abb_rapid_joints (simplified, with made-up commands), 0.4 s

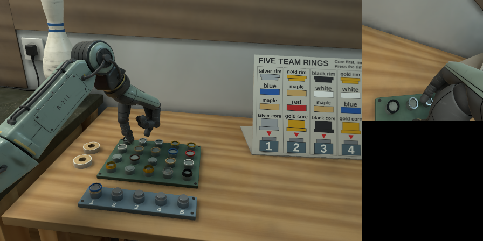R joints 32 15 106 -11 -86 15, 556 -326 58, -1 0 -100, 64 -77 0, 20, tips 19 29 148, 20 84 150, 8 53 89, -13 48 79. Torso joints 661. Camera -109 -392 414, 90 -7 -42, -6 -100 4
MoveAbsJ [32.3,15.3,106.2,-11.0,-86.2,14.9], v10, fine, tool0;
g_MoveTo 20.5;
Set_thumb [19.0,28.7,148.2];
Set_index [19.8,83.9,149.5];
Set_middle [8.3,52.7,89.4];
Set_ring [-13.3,48.3,79.4];
Set_torso [661.1];

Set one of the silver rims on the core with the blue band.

MoveAbsJ [31.8,17.1,101.1,-11.3,-82.5,16.0], v80, fine, tool0;
g_MoveTo 20.2;
Set_thumb [19.0,28.6,148.2];
Set_index [19.7,83.5,149.5];
Set_middle [8.2,52.9,89.6];
Set_ring [-13.3,48.4,79.3];
